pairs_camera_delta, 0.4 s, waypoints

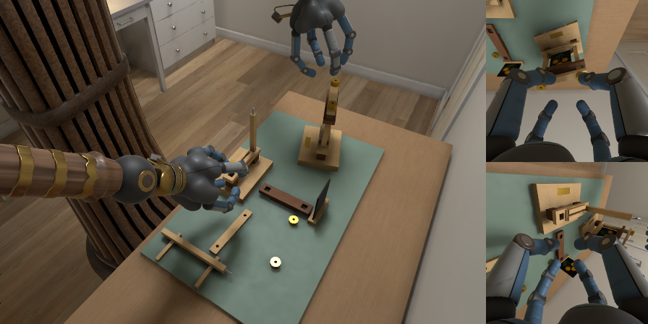R -31 39 767, 54 4 84, 78 -40 -49, 43, tips 0 -32 179, 32 0 179, 0 31 179, -31 0 179. L 221 -258 847, 35 76 55, -18 -52 83, 63, tips 0 41 179, 41 0 178, 0 -41 179, -41 -1 179. Base. Camera 720, -2 -70 -72

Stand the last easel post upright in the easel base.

R: position x=-29 y=+67 z=-41 rotation rx=-24.1 ry=-4.9 rz=+9.3 grip=+1 index index_x=+0 index_y=+0 index_z=+0 middle middle_x=+0 middle_y=+1 middle_z=+0 ring ring_x=-1 ring_y=+0 ring_z=+0 | L: position x=-1 y=+0 z=+0 grip=+1 thumb thumb_x=+0 thumb_y=+0 thumb_z=+0 index index_x=+1 index_y=+0 index_z=+0 middle middle_x=-1 middle_y=+0 middle_z=-1 ring ring_x=-1 ring_y=+0 ring_z=+0 | base forward=+0 left=+0 turn_left=+0.0
